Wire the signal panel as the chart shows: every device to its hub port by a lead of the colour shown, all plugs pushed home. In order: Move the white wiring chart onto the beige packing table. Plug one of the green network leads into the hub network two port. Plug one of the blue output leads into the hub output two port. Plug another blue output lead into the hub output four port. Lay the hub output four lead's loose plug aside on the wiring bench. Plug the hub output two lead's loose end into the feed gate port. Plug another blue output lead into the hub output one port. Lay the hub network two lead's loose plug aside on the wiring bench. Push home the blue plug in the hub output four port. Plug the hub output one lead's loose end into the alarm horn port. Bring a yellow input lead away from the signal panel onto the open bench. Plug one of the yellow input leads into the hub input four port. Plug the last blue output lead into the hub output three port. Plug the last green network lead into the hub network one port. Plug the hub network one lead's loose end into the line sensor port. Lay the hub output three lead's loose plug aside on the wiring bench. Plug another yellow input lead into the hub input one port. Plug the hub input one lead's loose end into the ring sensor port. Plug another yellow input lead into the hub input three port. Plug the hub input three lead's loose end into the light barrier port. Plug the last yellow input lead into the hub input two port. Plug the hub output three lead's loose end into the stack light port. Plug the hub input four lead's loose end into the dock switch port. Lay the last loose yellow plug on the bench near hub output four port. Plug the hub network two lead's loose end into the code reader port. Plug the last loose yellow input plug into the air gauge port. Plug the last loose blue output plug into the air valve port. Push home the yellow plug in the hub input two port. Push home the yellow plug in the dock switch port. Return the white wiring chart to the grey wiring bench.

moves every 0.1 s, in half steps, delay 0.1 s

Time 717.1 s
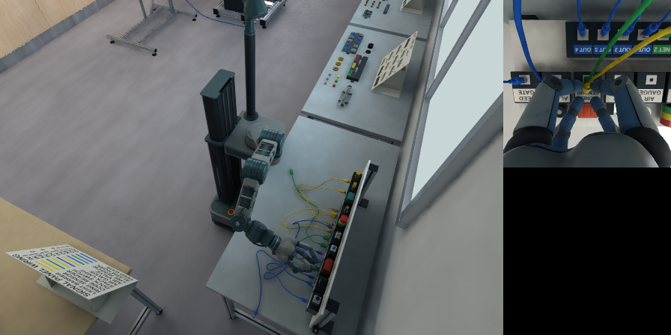C554 R555803350586530459550433555026t500477657i523500658m500522657r479500657e498753431

Rt500501500i499500499
hold
hold
hold
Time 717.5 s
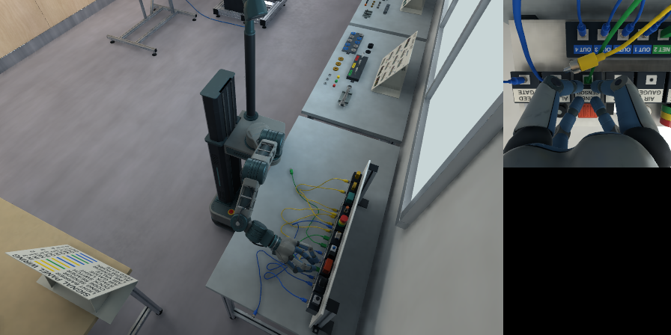C554 R555802350586530459550433555025t500478657i522500657m500522657r479500657e498753431

hold
hold
hold
hold
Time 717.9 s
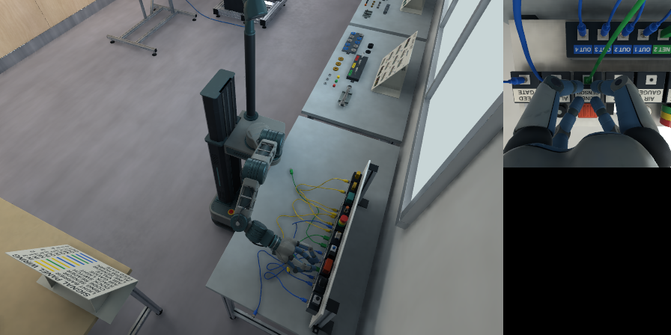C554 R555802350586530459550433555025t500478657i522500657m500522657r479500657e498753431

hold
hold
hold
hold
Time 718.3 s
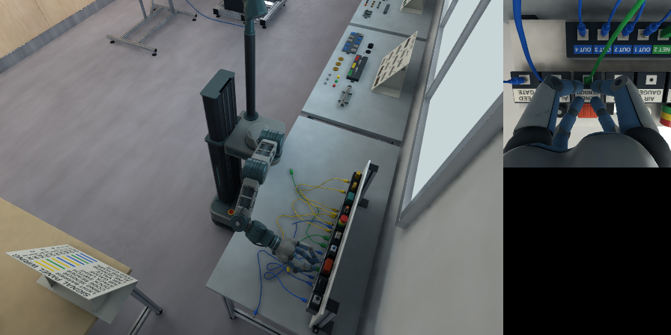C554 R555802350586530459550433555025t500478657i522500657m500522657r479500657e498753431

hold
hold
hold
hold
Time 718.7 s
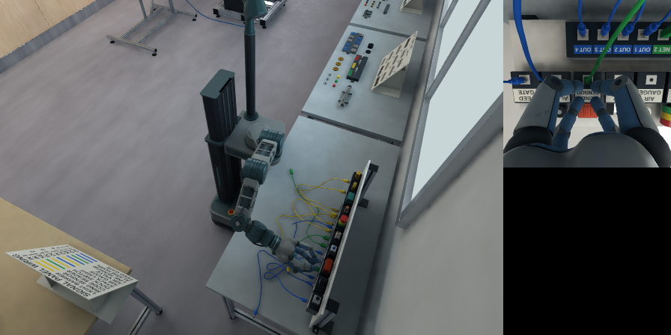C554 R555802350586530459550433555025t500478657i522500657m500522657r479500657e498753431

hold
hold
hold
hold
